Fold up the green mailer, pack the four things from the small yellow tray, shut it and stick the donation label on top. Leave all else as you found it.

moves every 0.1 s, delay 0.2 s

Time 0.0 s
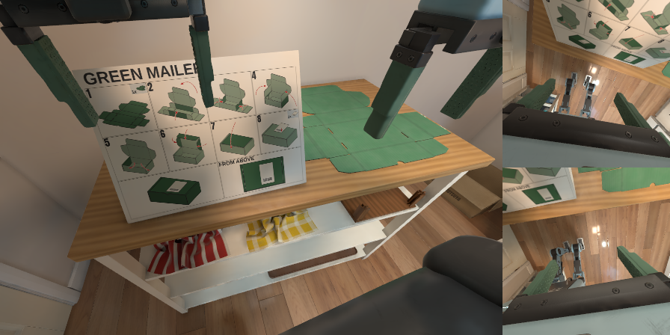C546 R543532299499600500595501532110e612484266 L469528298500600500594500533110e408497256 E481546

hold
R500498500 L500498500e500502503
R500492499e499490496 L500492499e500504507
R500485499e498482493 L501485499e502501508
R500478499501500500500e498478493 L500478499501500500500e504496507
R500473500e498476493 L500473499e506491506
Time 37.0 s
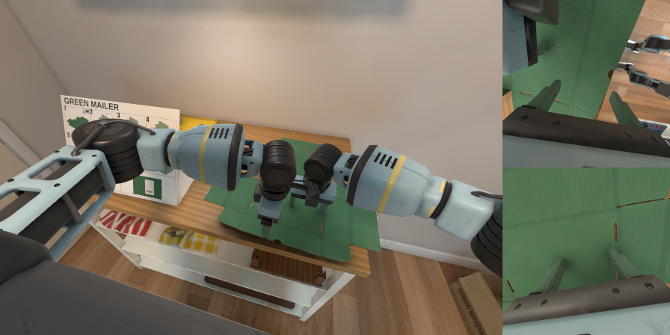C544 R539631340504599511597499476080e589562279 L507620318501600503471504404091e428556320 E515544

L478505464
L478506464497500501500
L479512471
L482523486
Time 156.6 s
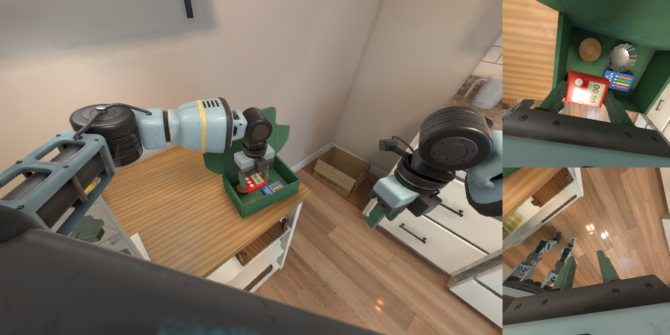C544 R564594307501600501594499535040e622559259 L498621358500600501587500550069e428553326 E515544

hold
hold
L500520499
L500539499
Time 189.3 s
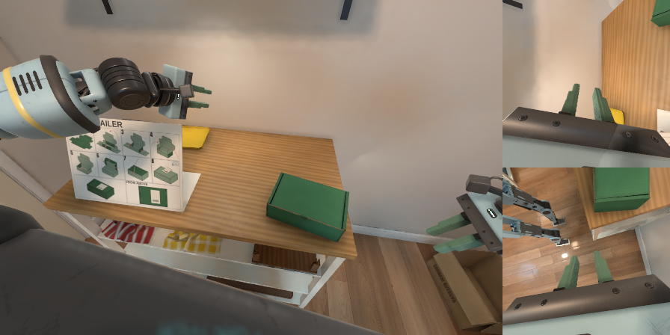C544 R594603299463593508522500598029e634570222 L465560383554544572473590465026e372542299 E515544

B499534496
B499535496
B499536496
B499537496
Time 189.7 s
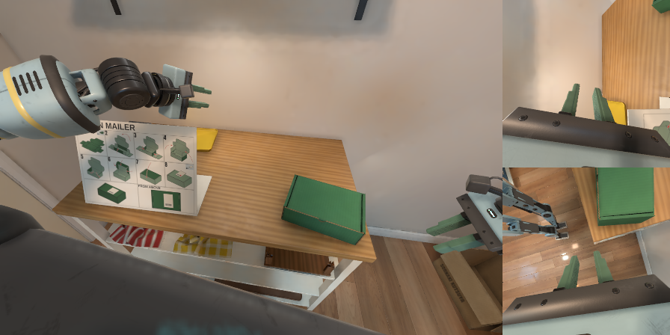C544 R594603299464593509522500598029e634570222 L465560383554544572473590465026e372542299 E515544

B499538496
B498538496
B498539496
B499539496
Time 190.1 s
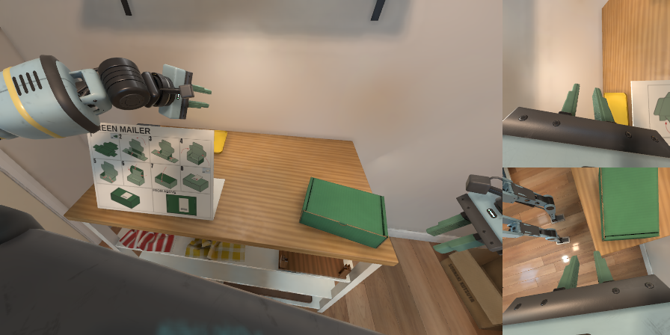C544 R594603299464593508522500598029e635570221 L465560383554544572473590465026e372542299 E515544

B499540496
B499540496
B498540495
B498540495
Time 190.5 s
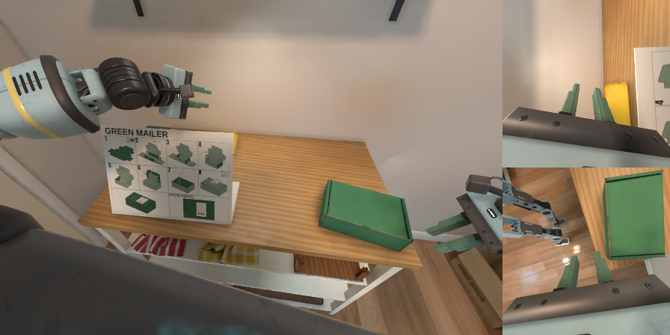C544 R594603299464593508522500598029e635570222 L465560383554544572473590465026e372542299 E515544

B499540496
B499540496
B499540495
B498540495
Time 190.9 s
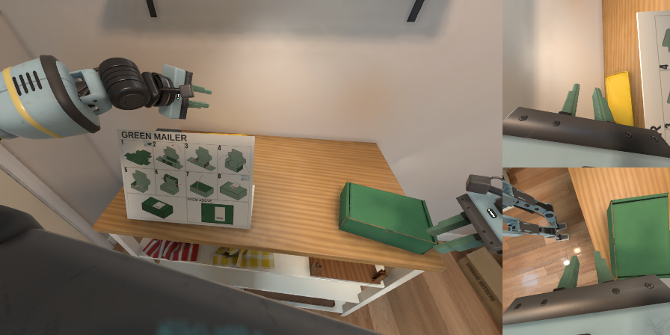C544 R594603299464593509522500598029e635570222 L465560383554544572473590465026e372542300 E515544

B498540496
B499540496
B499539496
B499538496
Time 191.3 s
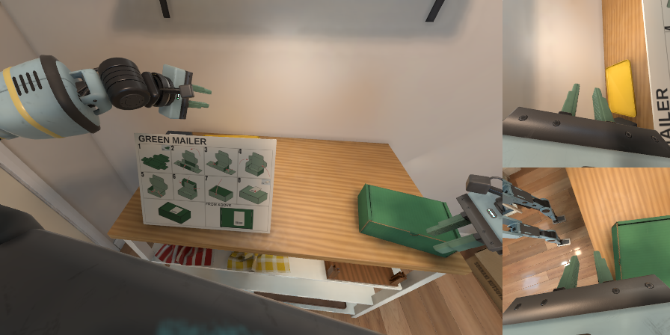C544 R594603299464593509522500598029e635570222 L465560383554544572473590465026e372542300 E515544

B499537496
B498537496
B498536496
B499535496
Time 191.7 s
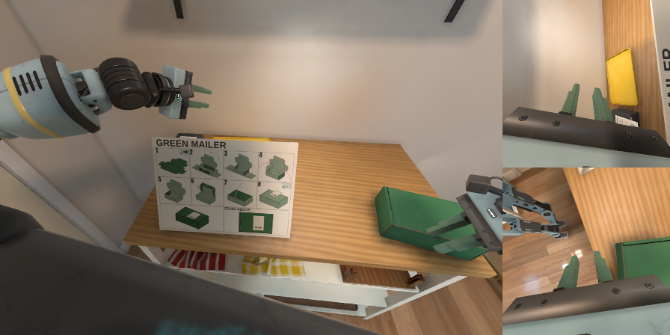C544 R594603299464593508522500598029e634570222 L465560383554544572473590465026e372542299 E515544

B499534496
B499534496
B499532496
B499531497
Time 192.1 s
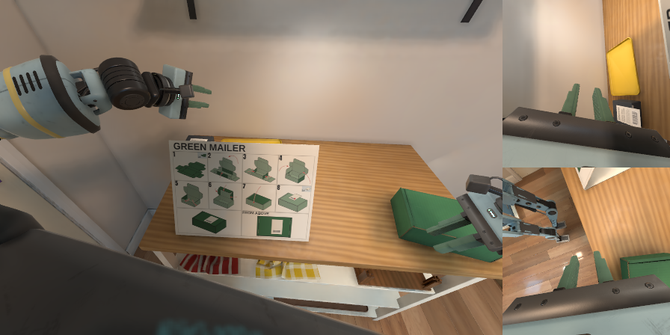C544 R594603299464593508522500598029e634570222 L465560383554544572473590465026e372542299 E515544

B499530497
B499529497
B499527497
B499526497
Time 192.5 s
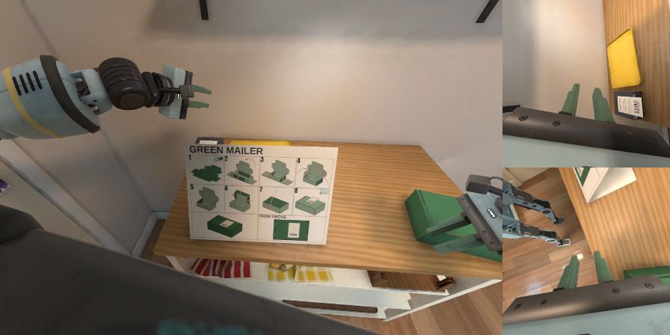C544 R594603299464593508522500598029e635570222 L465560383554544572473590465026e372542299 E515544

B499524497
B499522497
B499521498
B499520498
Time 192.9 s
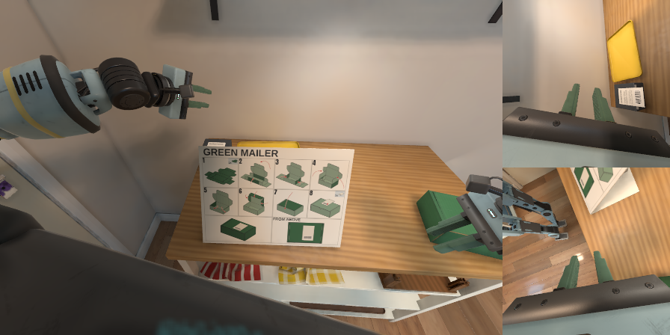C544 R594603299464593508522500598029e635570222 L465560383554544572473590465026e372542299 E515544

B499518498
B500516498
B500515499
B500513499
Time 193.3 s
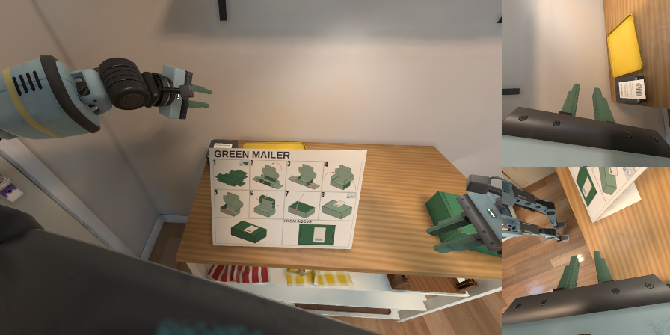C544 R594603299464593509522500598029e635570222 L465560383554544572473590465026e372542300 E515544

B499511499
B499509499
B500507499
B500505499
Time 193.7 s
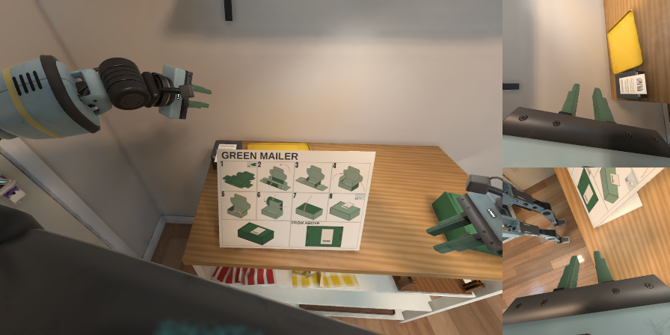C544 R594603299464593508522500598029e635570222 L465560383554544572473590465026e372542299 E515544

B500504499
hold
hold
hold
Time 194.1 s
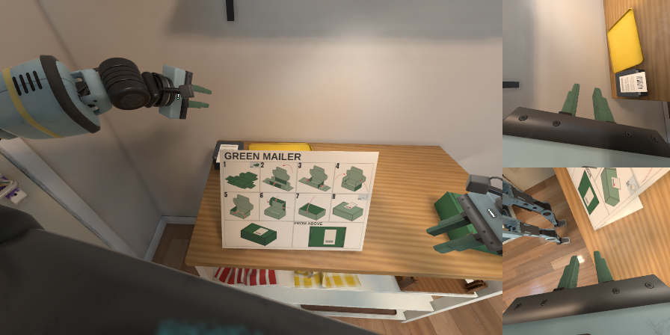C544 R594603299464593508522500598029e635570222 L465560383554544572473590465026e372542299 E515544

hold
hold
hold
L498521500
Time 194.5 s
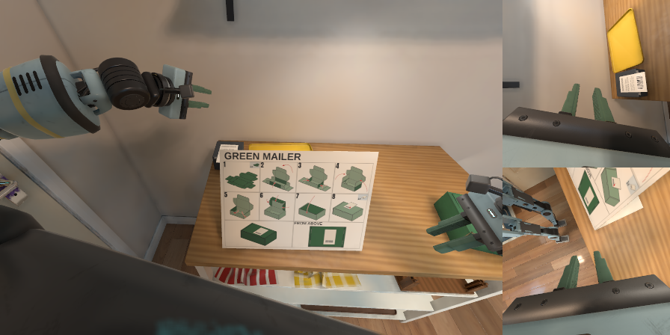C544 R594603299464593508522500598029e634570222 L465560383554544572473590465026e372542299 E515544

L497543499
L496553499
L496553500
L497554500
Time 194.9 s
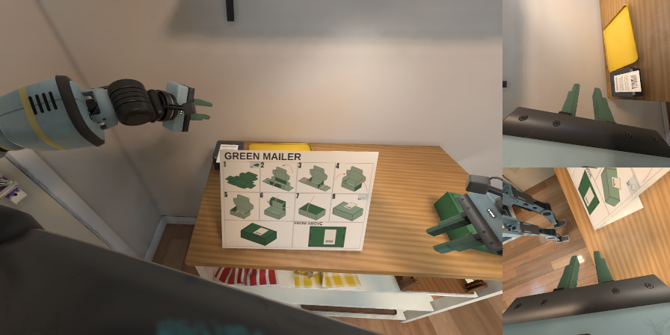C544 R594603299464593508522500598029e635570222 L464575383554544572473590465026e371547299 E515544

L497554499
L497553499
L496552499
L497548499501501500500
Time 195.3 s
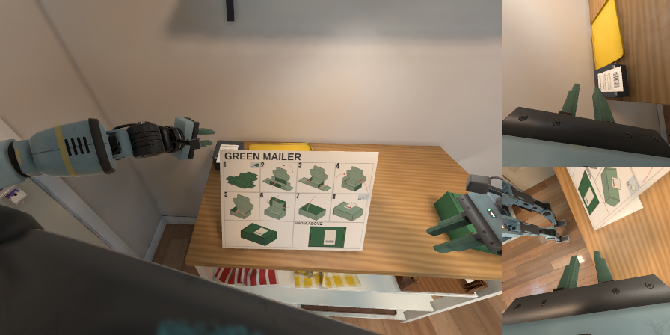C544 R594603299464593509522500598029e635570222 L463599383554544572474590465026e372558299 E515544

L497540499
L498523499
L500507500
L500500500
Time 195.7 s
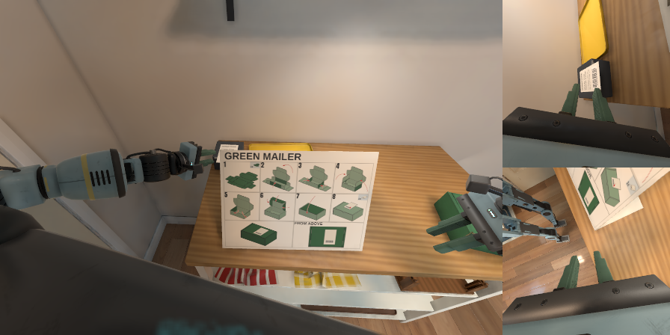C544 R594603299464593508522500598029e635570222 L462615383555543571474590465026e374567298 E515544

hold
L500501501
L503506503505500497500
L505511505510500493500e505533490
L505515505511501491500
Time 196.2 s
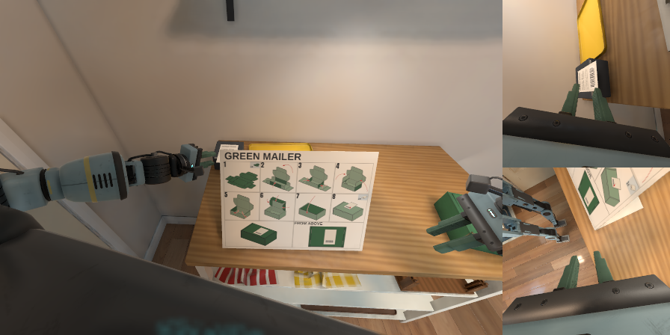C544 R594603299464593509522500598029e635570222 L462616384556540573475592469026e374570297 E515544

L507513505511501491500
L507514503510501492500
L505512504510500492500
L504512504510500493500
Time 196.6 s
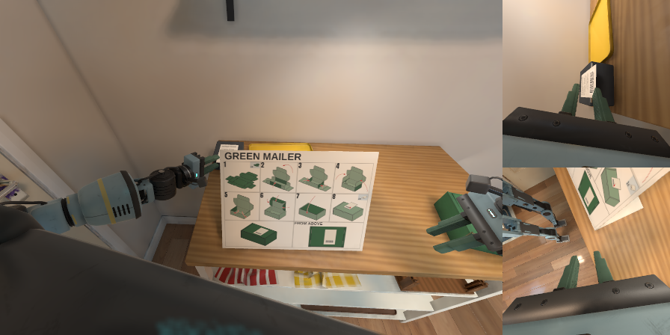C544 R594603299464593508522500598029e635570222 L465622386561521577488598484026e380591289 E515544

L504512507509499494500
L507508512508499494500
L510504515506500495500
L511501514504500497500
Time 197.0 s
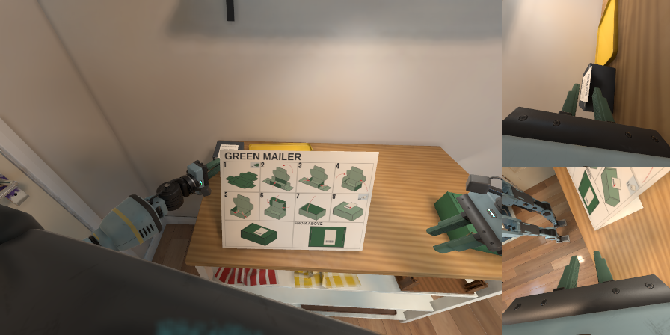C544 R594603299464593509522500598029e635570222 L466627389561505579497600496026e398613278 E515544

L508499509
hold
L500500500
L500500500
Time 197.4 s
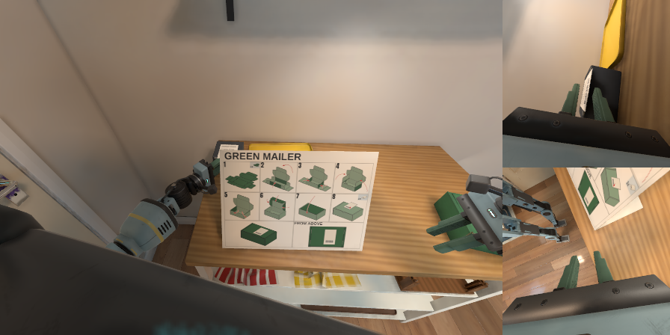C544 R594603299464593508522500598029e635570222 L470628393561500579500600500026e406617279 E515544

L500500500500500500474
hold
hold
hold
hold
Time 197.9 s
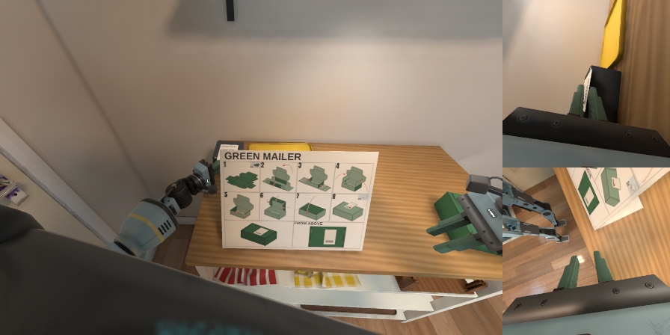C544 R594603299464593508522500598029e634570222 L469628393561501579500600499001e406617279 E515544

hold
L500497501499500500500
L500490502495500501500
L500484503492500501500
